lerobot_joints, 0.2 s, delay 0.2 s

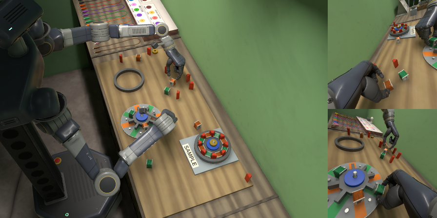R joints 57 53 -72 88 80 -74 -19, 491 -167 844, -20 22 -95, 71 70 1, 10, tips 15 30 124, 16 65 126, 7 45 63, -10 42 56, -22 42 51. L joints 17 74 -66 36 96 -69 -36, 651 74 873, -22 -17 -96, -62 78 0, 20, tips 15 -23 124, 15 -71 125, 7 -44 74, -10 -40 66, -22 -39 59. Torso joints 524. Base. Camera 221 -947 2011, 22 58 -79, 94 -34 0
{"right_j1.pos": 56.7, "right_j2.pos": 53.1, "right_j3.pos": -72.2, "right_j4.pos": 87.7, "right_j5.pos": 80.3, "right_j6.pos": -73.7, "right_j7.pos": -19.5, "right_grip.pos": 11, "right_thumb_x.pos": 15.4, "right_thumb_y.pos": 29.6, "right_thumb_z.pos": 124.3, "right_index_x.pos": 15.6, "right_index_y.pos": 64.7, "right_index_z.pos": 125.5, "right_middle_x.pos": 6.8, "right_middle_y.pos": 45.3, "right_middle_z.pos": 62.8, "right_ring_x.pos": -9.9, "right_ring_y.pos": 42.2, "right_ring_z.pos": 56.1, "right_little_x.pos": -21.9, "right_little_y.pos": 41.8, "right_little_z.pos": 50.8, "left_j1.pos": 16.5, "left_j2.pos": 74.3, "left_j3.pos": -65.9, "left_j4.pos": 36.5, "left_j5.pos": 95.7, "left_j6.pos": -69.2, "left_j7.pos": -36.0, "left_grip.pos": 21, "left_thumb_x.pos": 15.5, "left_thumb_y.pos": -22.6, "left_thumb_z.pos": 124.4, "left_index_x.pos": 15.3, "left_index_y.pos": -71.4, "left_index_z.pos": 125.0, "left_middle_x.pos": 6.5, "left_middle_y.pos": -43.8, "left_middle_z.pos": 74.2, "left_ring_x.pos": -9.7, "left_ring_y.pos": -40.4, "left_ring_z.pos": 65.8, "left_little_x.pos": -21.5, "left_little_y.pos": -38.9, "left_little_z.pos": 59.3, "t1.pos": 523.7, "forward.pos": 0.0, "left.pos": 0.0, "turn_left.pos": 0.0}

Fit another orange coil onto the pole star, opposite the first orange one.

{"right_j1.pos": 58.1, "right_j2.pos": 52.1, "right_j3.pos": -73.9, "right_j4.pos": 89.8, "right_j5.pos": 80.4, "right_j6.pos": -72.5, "right_j7.pos": -18.0, "right_grip.pos": 0, "right_thumb_x.pos": 17.2, "right_thumb_y.pos": 48.3, "right_thumb_z.pos": 118.3, "right_index_x.pos": 18.5, "right_index_y.pos": 44.9, "right_index_z.pos": 118.6, "right_middle_x.pos": 6.8, "right_middle_y.pos": 44.9, "right_middle_z.pos": 63.2, "right_ring_x.pos": -10.0, "right_ring_y.pos": 42.4, "right_ring_z.pos": 56.0, "right_little_x.pos": -21.5, "right_little_y.pos": 41.8, "right_little_z.pos": 50.7, "left_j1.pos": 15.2, "left_j2.pos": 71.1, "left_j3.pos": -65.4, "left_j4.pos": 33.5, "left_j5.pos": 95.0, "left_j6.pos": -66.7, "left_j7.pos": -39.6, "left_grip.pos": 21, "left_thumb_x.pos": 15.6, "left_thumb_y.pos": -22.2, "left_thumb_z.pos": 124.4, "left_index_x.pos": 15.2, "left_index_y.pos": -71.7, "left_index_z.pos": 125.0, "left_middle_x.pos": 6.5, "left_middle_y.pos": -43.0, "left_middle_z.pos": 73.7, "left_ring_x.pos": -9.7, "left_ring_y.pos": -40.5, "left_ring_z.pos": 65.9, "left_little_x.pos": -21.3, "left_little_y.pos": -38.9, "left_little_z.pos": 59.3, "t1.pos": 522.8, "forward.pos": 0.0, "left.pos": 0.0, "turn_left.pos": 0.0}
